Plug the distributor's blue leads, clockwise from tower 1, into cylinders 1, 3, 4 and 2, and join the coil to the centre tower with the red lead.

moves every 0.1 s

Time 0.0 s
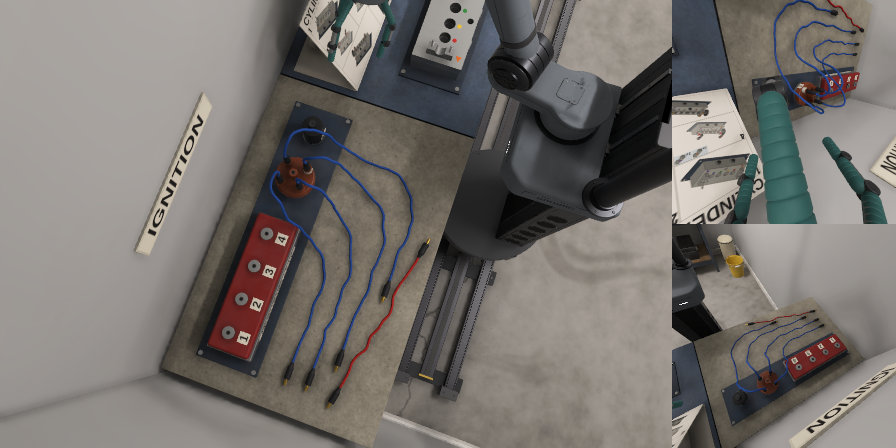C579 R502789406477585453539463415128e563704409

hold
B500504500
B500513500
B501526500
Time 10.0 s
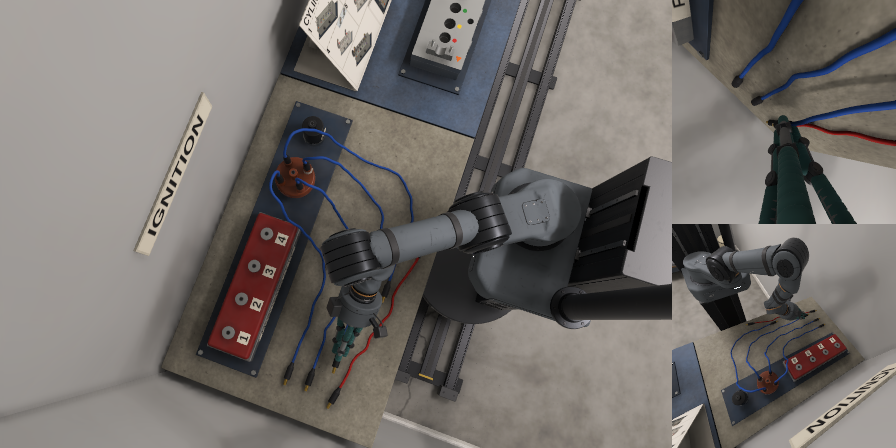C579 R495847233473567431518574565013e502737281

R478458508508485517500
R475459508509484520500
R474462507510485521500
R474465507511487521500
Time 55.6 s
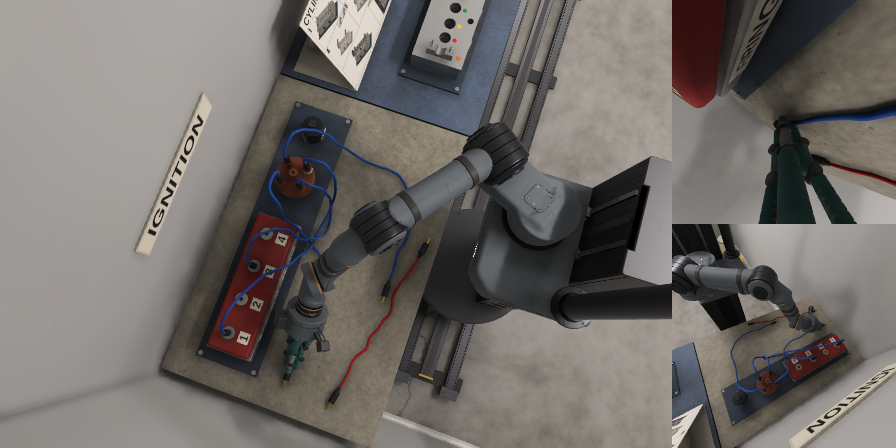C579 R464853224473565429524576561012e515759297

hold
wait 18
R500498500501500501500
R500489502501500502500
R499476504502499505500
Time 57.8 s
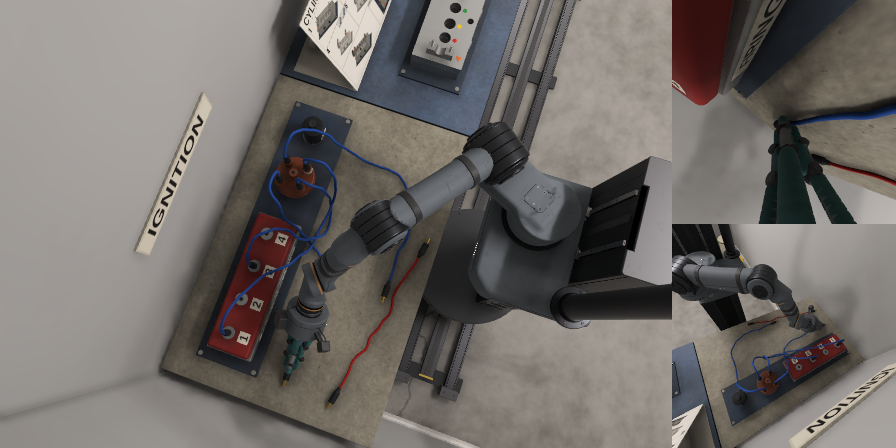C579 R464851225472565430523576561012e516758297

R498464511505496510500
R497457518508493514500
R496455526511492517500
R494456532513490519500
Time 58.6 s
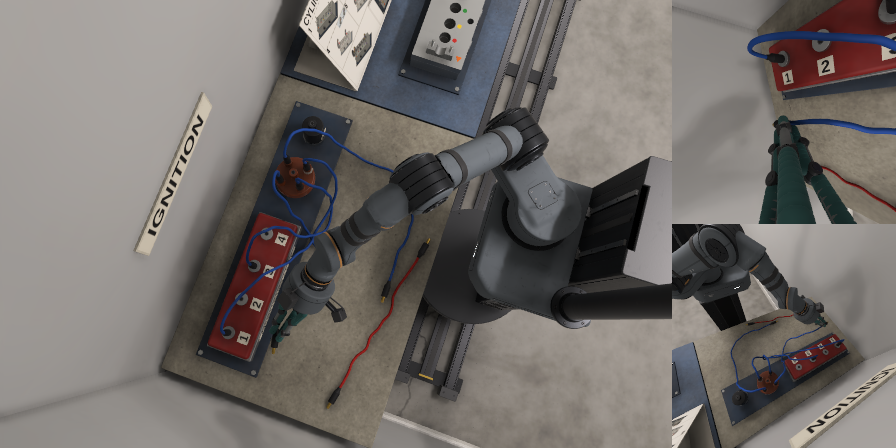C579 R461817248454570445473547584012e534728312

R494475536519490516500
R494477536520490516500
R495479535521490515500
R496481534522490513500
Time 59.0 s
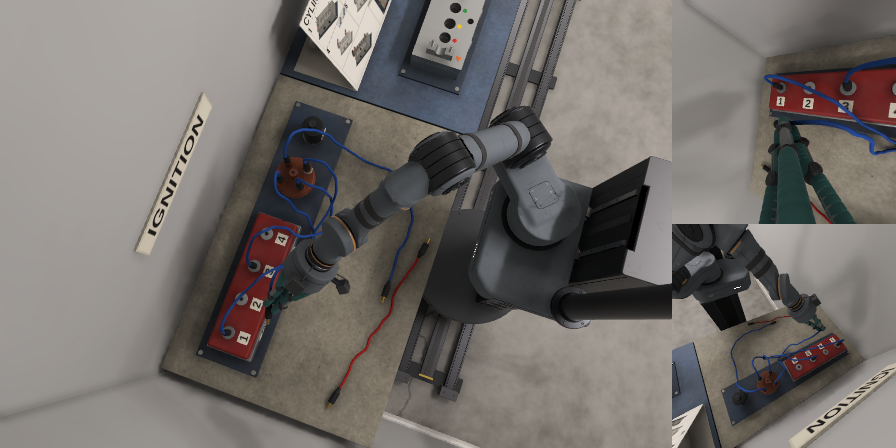C579 R459808262445571457454517587012e541718317

R495484534523490512500
R495486533523491511500
R496488534524491510500
R496490535525491509500
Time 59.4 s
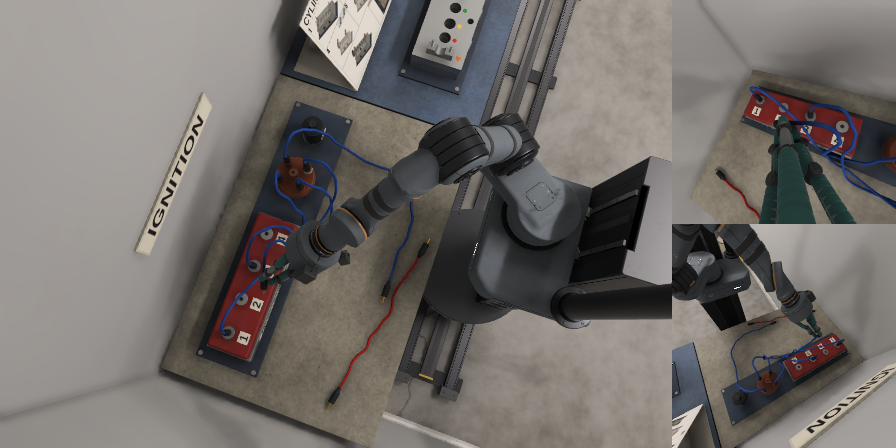C579 R457799279437573475441475576012e543708319

R496493536525491507500
R495496536526491506500e500489496
R495502537526492504500
R496509537526493502500
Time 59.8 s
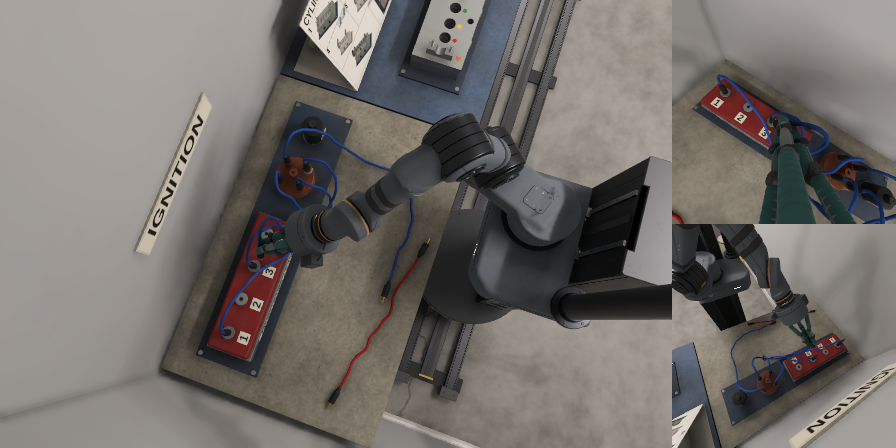C579 R455798295433573493435445552012e543703318

R494521532526492500500
R493534527525492498500
R494541517520493497500
R497542507513494496500
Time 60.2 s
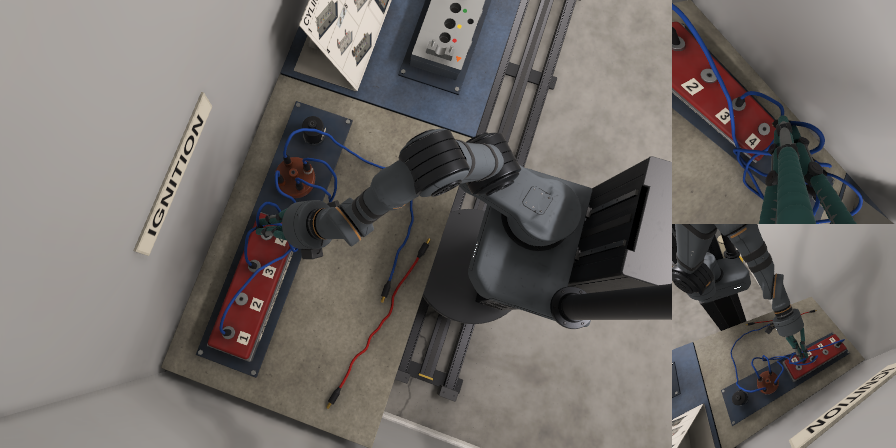C579 R453808306434574510429434525012e533708313

R499535501507497498500
R501524500
R501512500
hold
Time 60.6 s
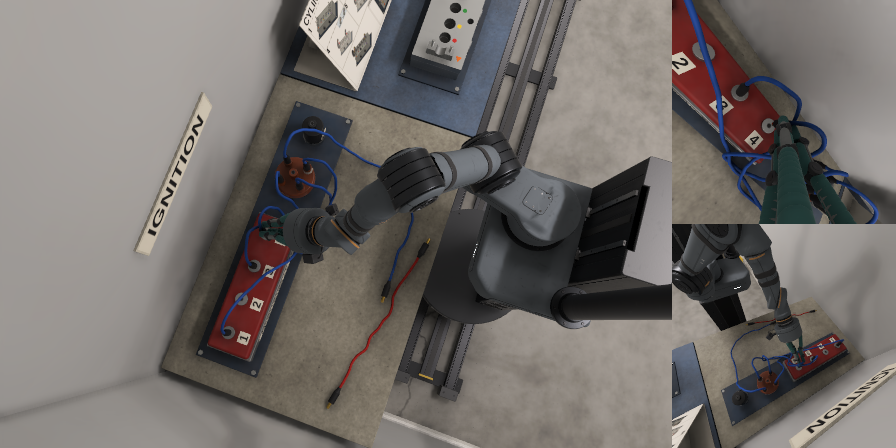C579 R452821306435575514427433516012e526715309

hold
R500500500500500499500
hold
hold
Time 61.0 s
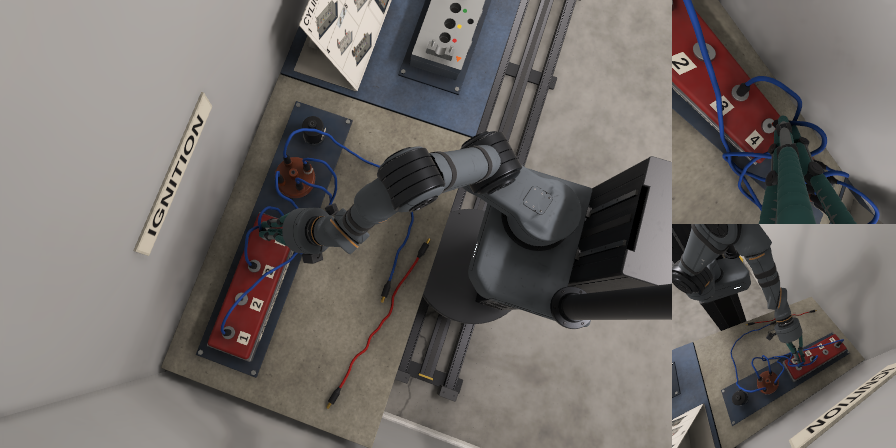C579 R452821306436575514426434516012e526715309

hold
hold
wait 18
R501502501
R501504501501500500500
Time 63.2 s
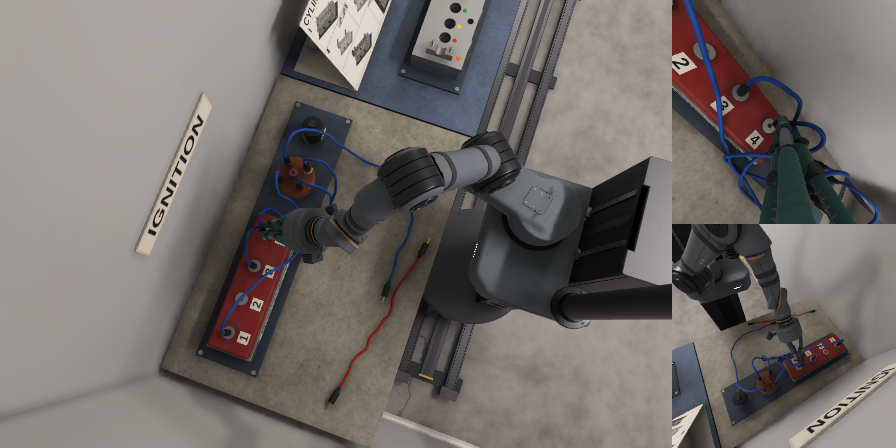C579 R453821306436575514426434516012e526715309

R501505500
R501506500502500501500
R501506500
R501505500
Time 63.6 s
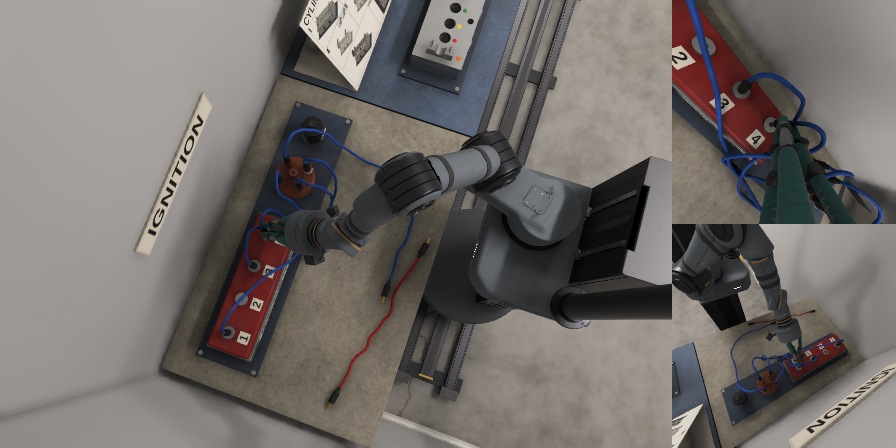C579 R453824306435574516427433514012e525717308

R500505500
R500506501
R500506501
R500506500501500500500
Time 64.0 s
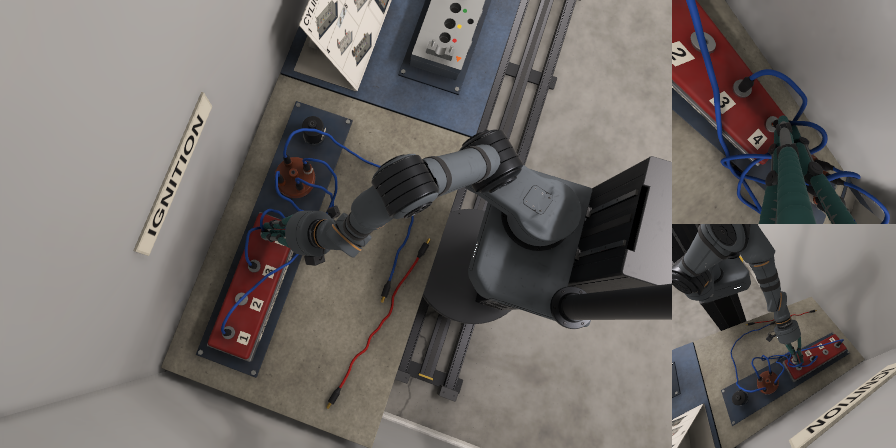C579 R453826307435574516427433514012e524719307

R500506500
R500508500
R500509500e501507502
R501511500e501507502
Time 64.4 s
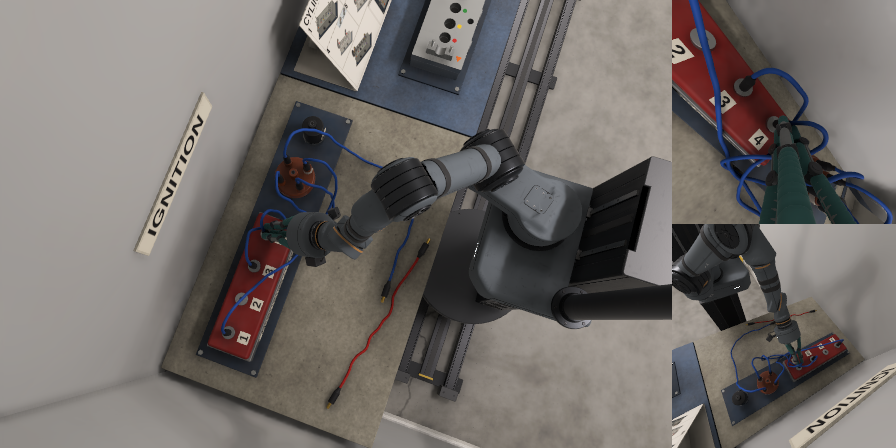C579 R453827307434573516428432513012e524721307

R501510501e497506500
R501512501
R502514500
R502516500
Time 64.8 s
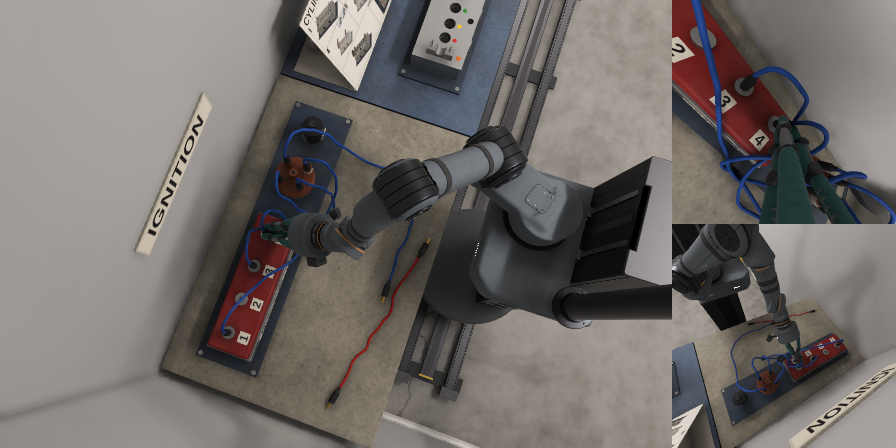C579 R453828306433572516429431513012e524722306

R502518501499500496500
R502520501
R503522501
R503523501
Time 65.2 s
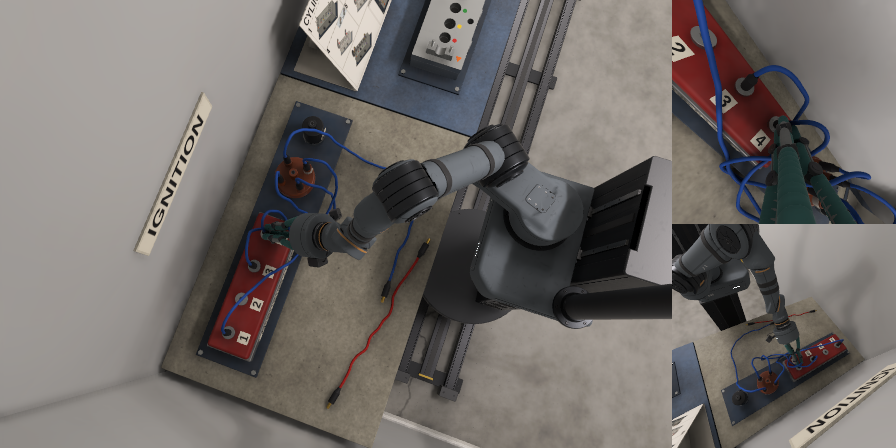C579 R453829306432571516430430513012e523724306

R504523501
R504525501
R496503500500500499500
hold
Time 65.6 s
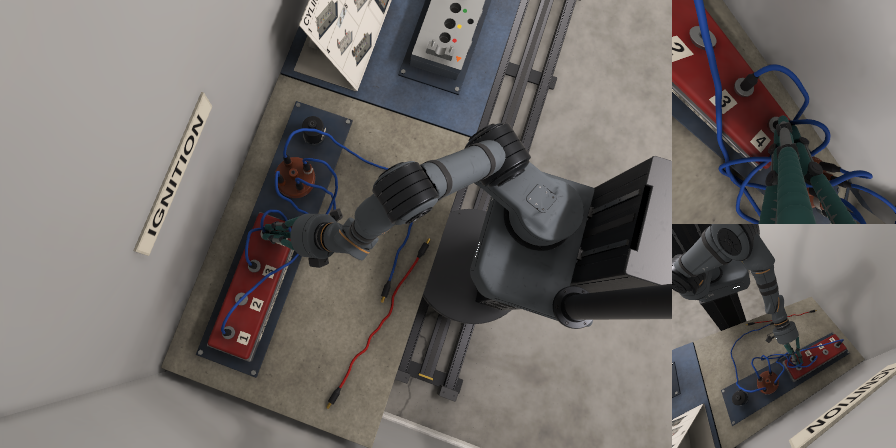C579 R453830306430570517432428513012e524724306

hold
hold
hold
hold
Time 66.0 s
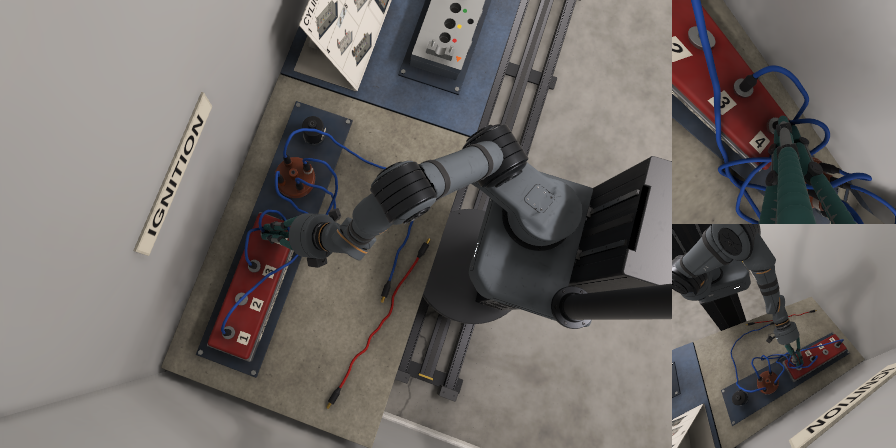C579 R453830307431570517431429513012e523724306

R499500499
R499497499
hold
hold
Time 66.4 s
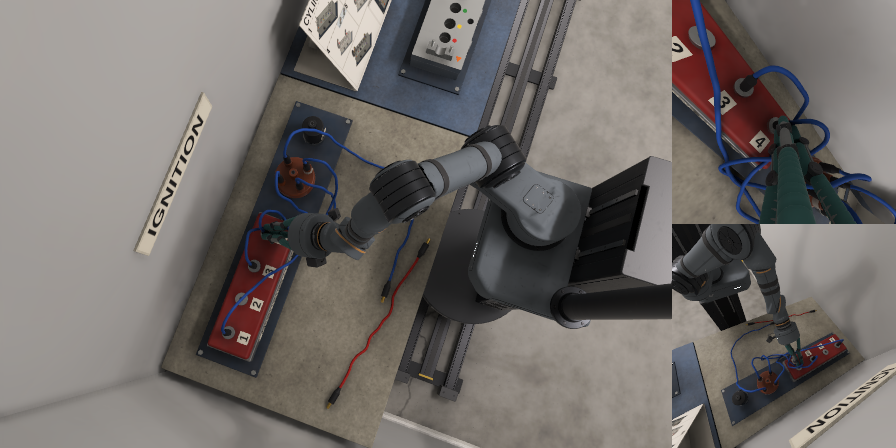C579 R453830306432571517430430513012e524723306

hold
hold
hold
hold
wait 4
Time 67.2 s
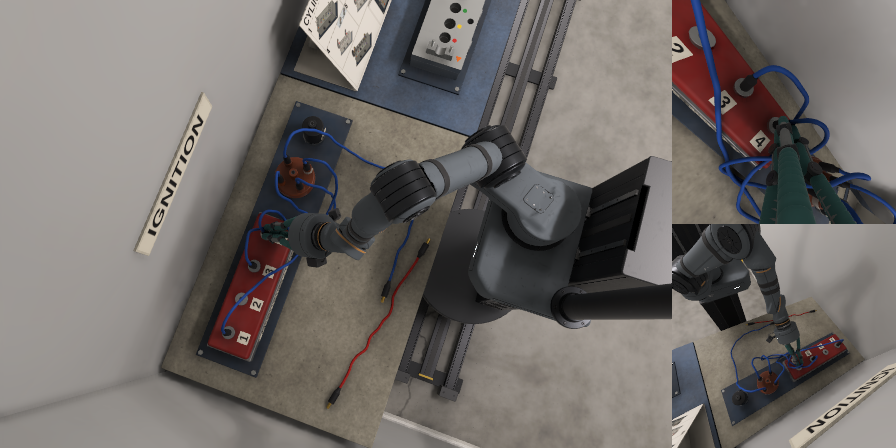C579 R454829306432571517430430513005e524723306

hold
hold
R499502501500500500529
R500500500
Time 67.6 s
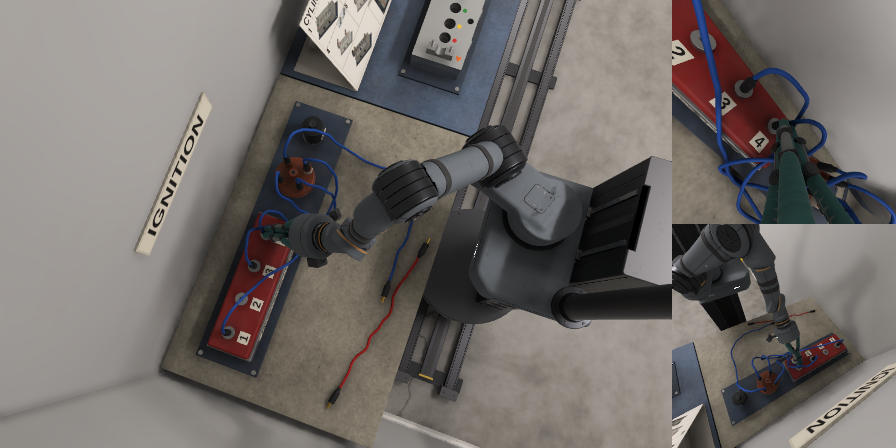C579 R453828306431570516431429513003e524723306

R506494499
R515485497
R527475495
R535468492498500500500
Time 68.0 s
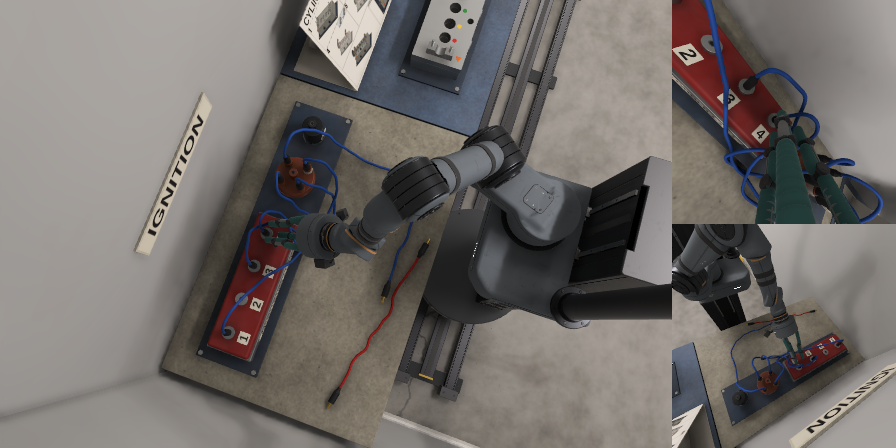C579 R457823305431570516431429513030e530716306

R538468490489502502500
R538472490479505504500
R537478491474506503500
R534485491473506500500e542491532
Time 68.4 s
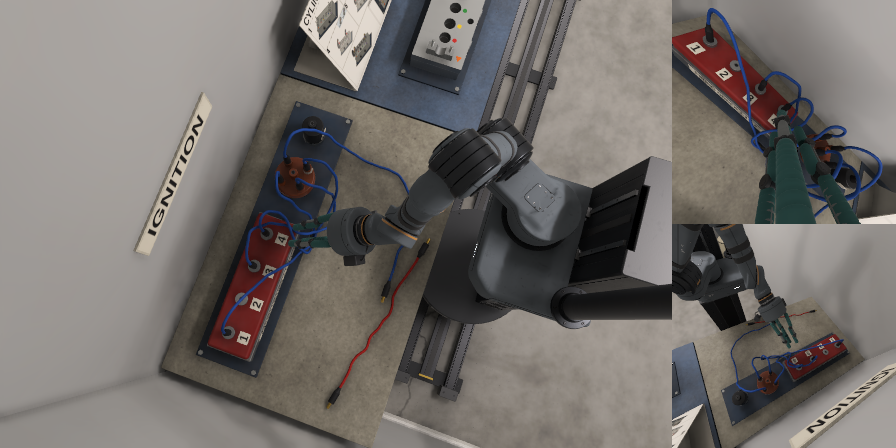C579 R475809300427569502436432535031e548705314

R533490488473506497500e540495531
R534493487473506496500e534495524
R534498486473506494500e530497520
R534501485474506491500e525499516
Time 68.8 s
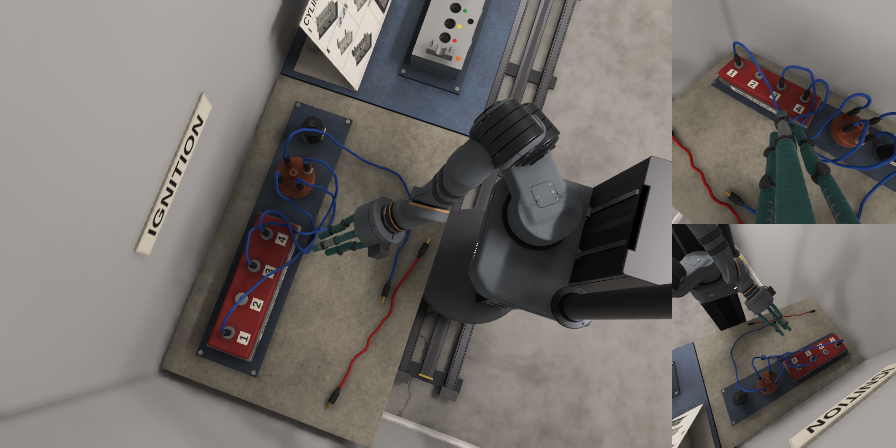C579 R488805295429568484439450561031e564703325

R534503485475506489500
R534504485475506488500
R534508485476506486500e509503507
R534510485477506484500e509505506
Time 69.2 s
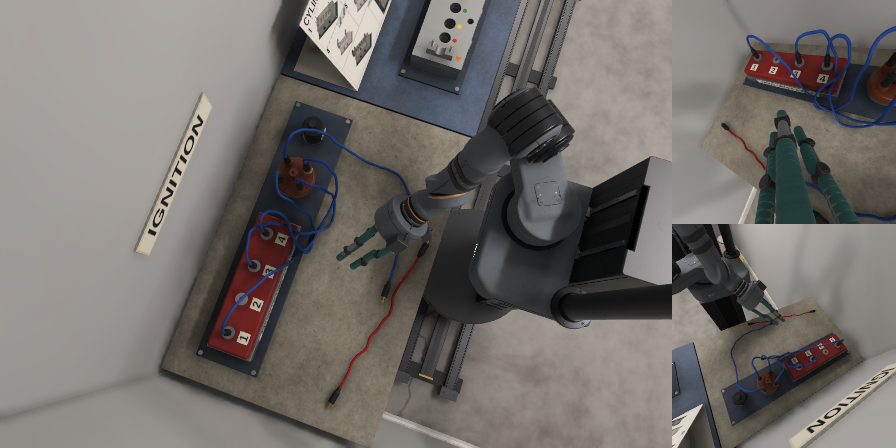C579 R504807288437569463442491581031e571703328

R533511486477506483500e502507505
R530514486478507482500e498508503
R526517487480507481500e491511501
R524518489482507480500e486513501
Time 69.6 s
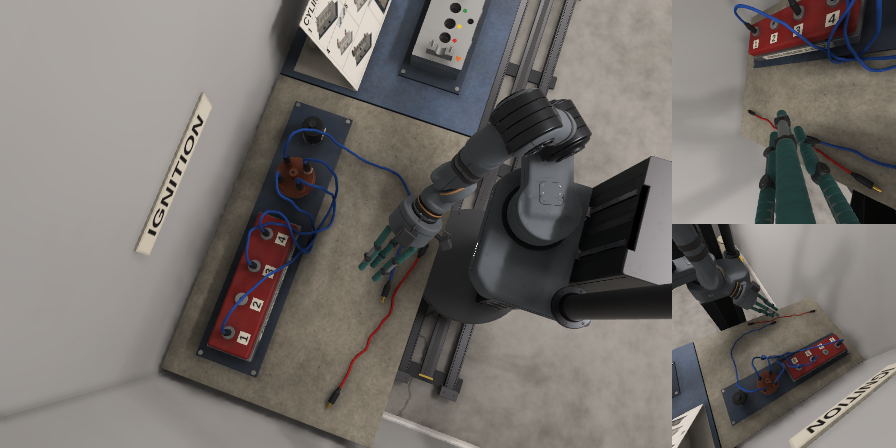C579 R516812282449568447454531583031e570707329

R521520491483508479500e483516501
R518523492483509479500
R514525494485510479500
R511528495487511479500
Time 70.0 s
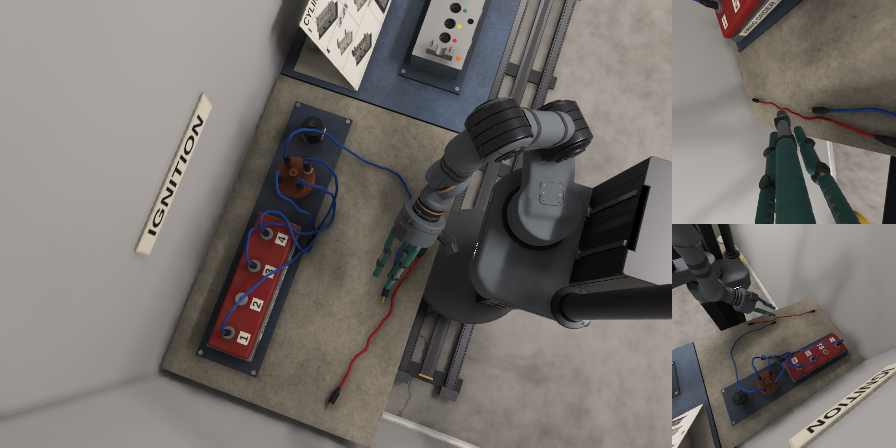C579 R524822278462567436480562576031e561715329

R508532496488512479500
R506536497488512479500
R503539499490510481500
R500541500492508484500
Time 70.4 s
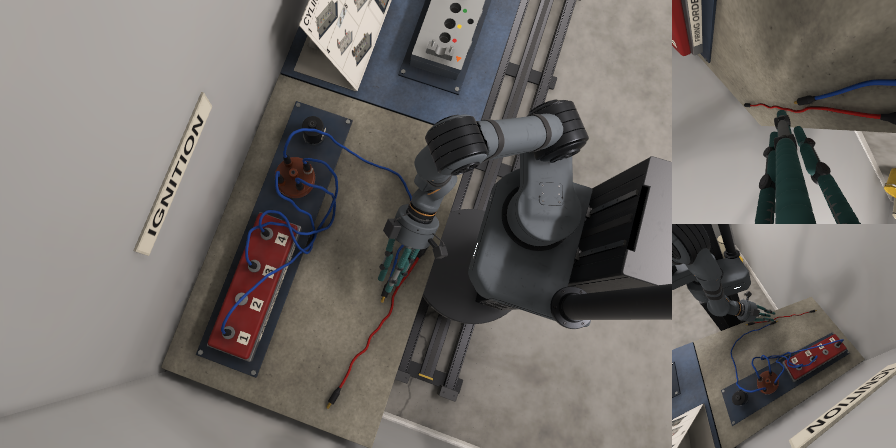C579 R526838276470565430513575564031e546731328

R500534500495505491500
R501523500
R501511501
hold
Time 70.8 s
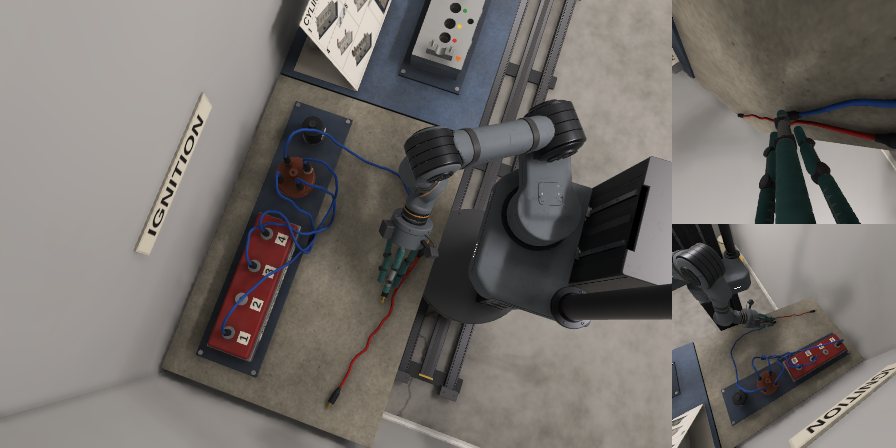C579 R526848276472564428522577560031e540743328

hold
hold
R499502500501500499500
R498505500502500499500
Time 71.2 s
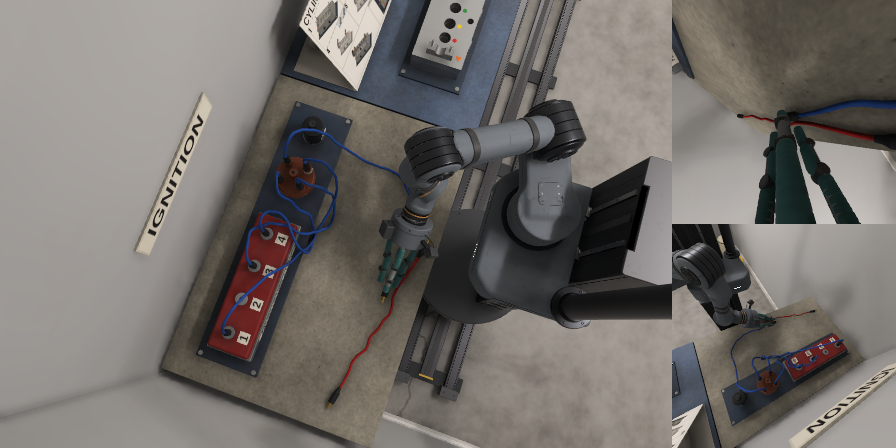C579 R526849277473564429522577560031e540743328

R498508501504500498500
R499510501504500498500
R499508500
R499506500501500500500
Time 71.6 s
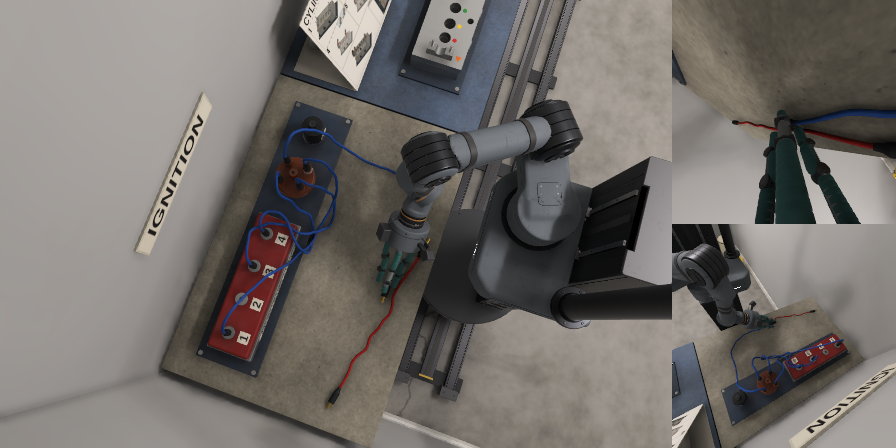C579 R526852277474568431524573563031e539744326

R498503501
R497501502
R496500502
R495500501
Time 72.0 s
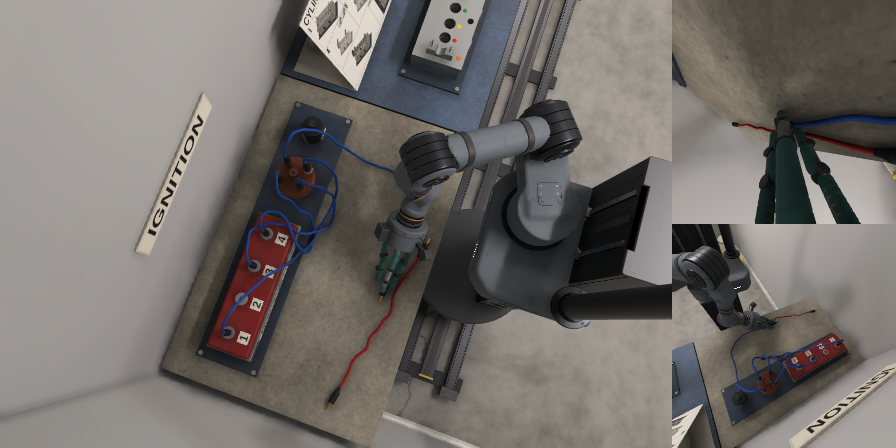C579 R524853277474568432524573564031e538744327

R497500501
R500500500
R504500499
R507500498
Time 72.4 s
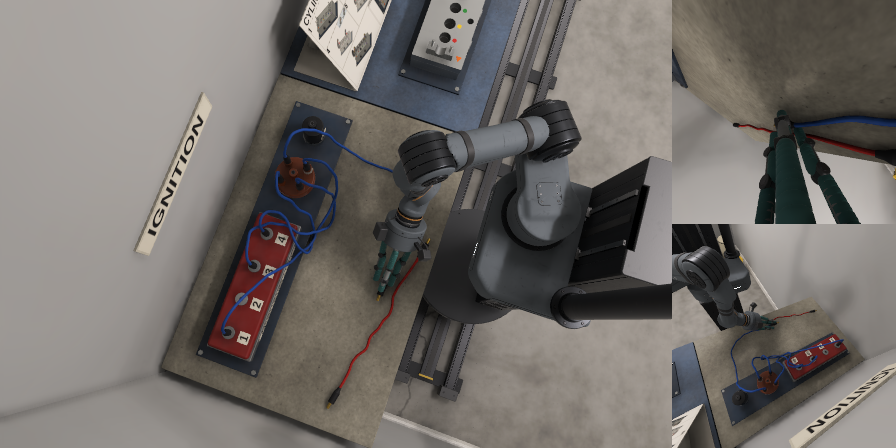C579 R524853278474568432524573564031e538744327

R505500498
hold
hold
R500500500500500500469
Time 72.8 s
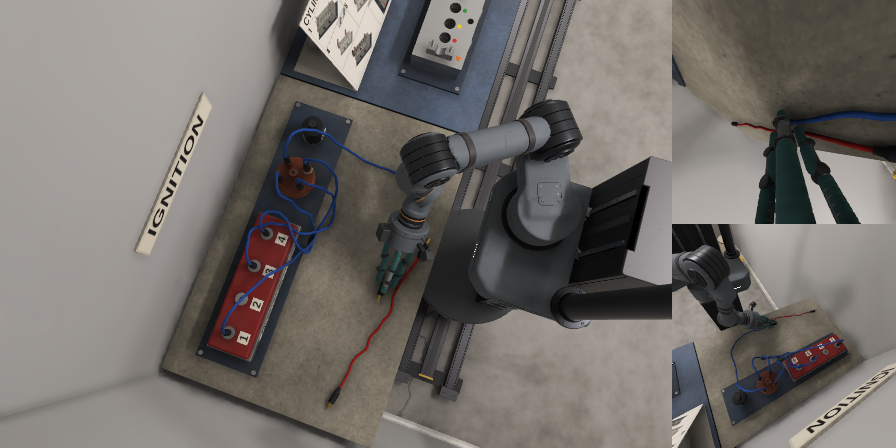C579 R525853277474568432524573564031e538745326

R500501500
hold
hold
hold
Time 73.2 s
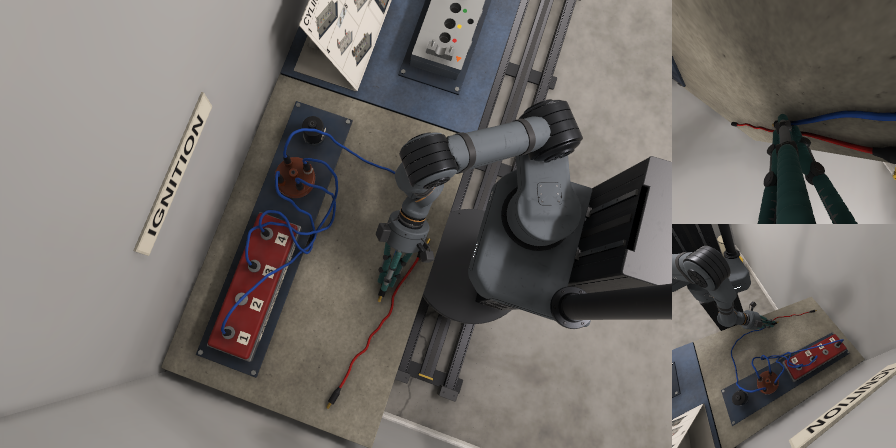C579 R525853277474568432524573564017e538745326

hold
hold
hold
hold
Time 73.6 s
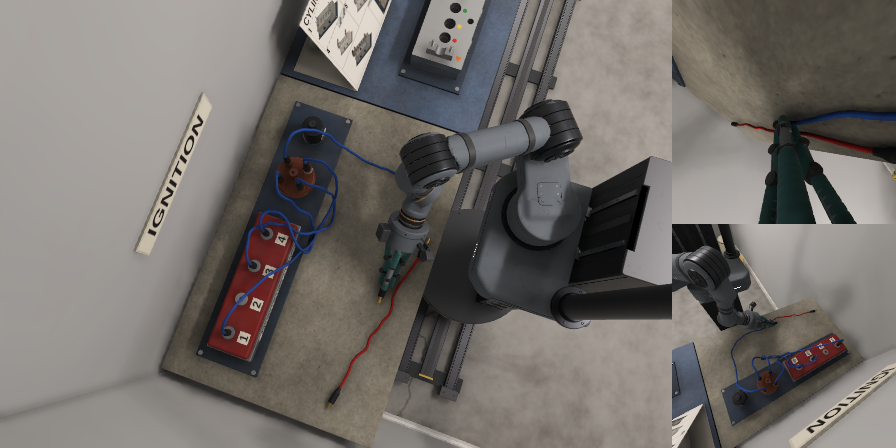C579 R525854277474568432524573564013e538745326

hold
hold
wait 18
R498488500501499502500
R495475500502497504500
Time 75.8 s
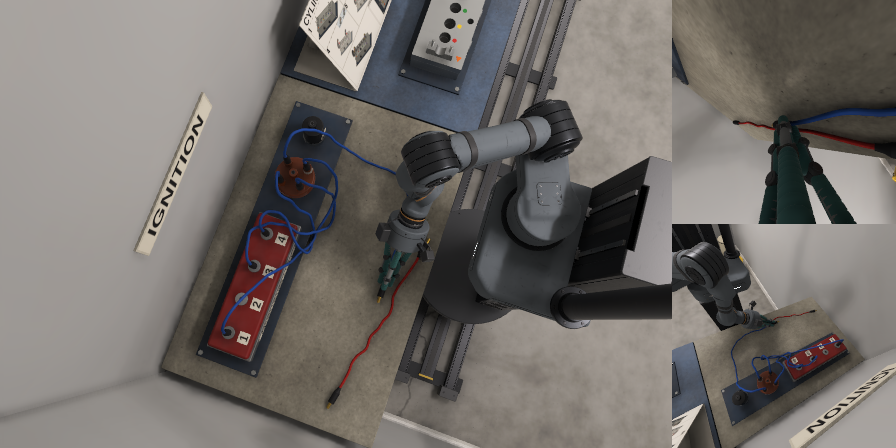C579 R525852277473568432523573564013e539743326

R489465500505494509500
R480459500507491515500
R473456500509489519500
R468457501510487520500
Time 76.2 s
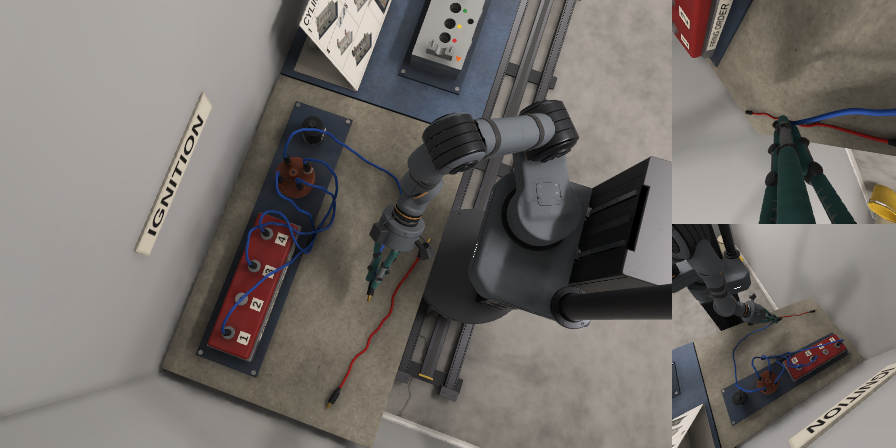C579 R516832277467569436495566575013e546725327

R465461500512487521500
R464465500513487521500
R464468499514487520500
R463471499514488519500
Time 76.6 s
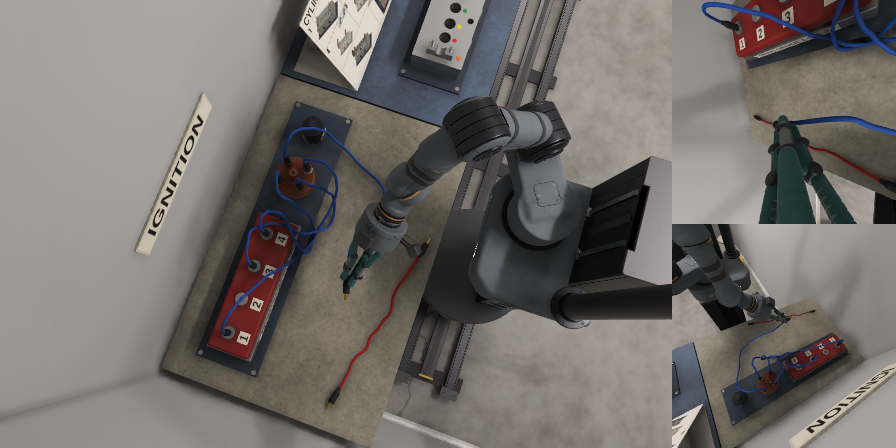C579 R500817277458571443462543582013e553712329

R462474498516488518500
R462476497517488518500
R462477496518488517500
R462479496519489516500
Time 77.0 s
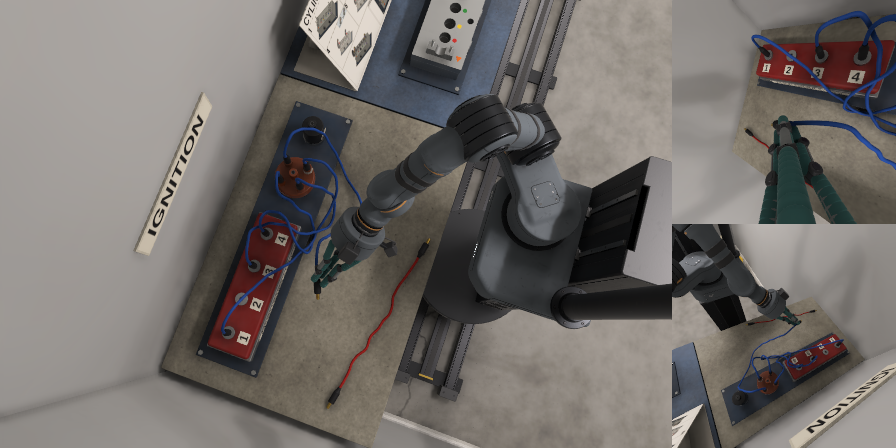C579 R484806276450573453439509579013e554708328

R462482495520489515500
R462483494520489514500
R461485494521490514500
R461488493523491513500
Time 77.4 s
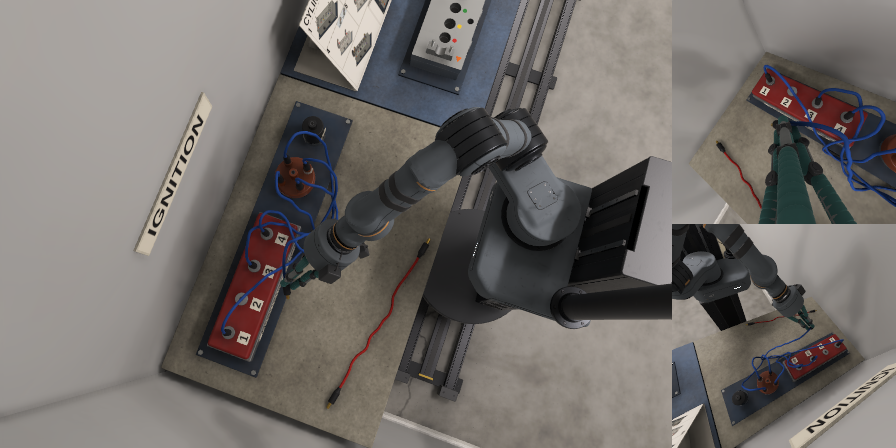C579 R467800274442575468429473565013e550707322

R461491491524492512500
R460494490524492511500e477508470
R458500490524492510500e472512467
R458508490525493509500e470519463
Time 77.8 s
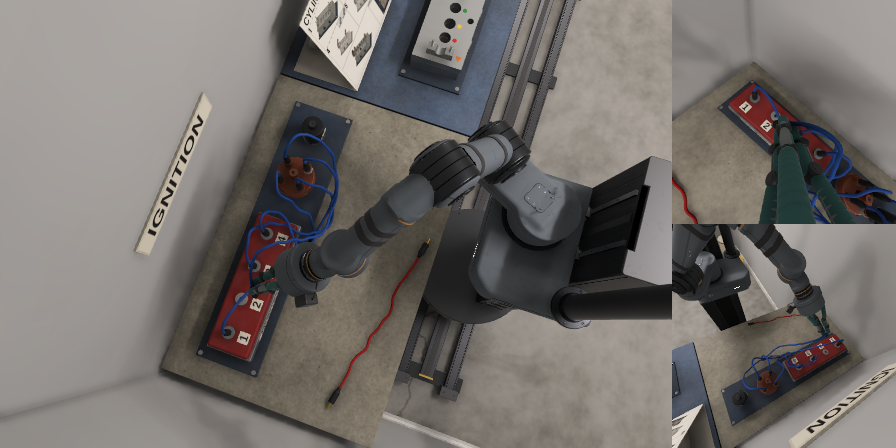C579 R449799270434574487428443539012e539710310

R463522489526493507500e469527459
R469533489525493504500
R479541490521494502500
R490543493515495500500
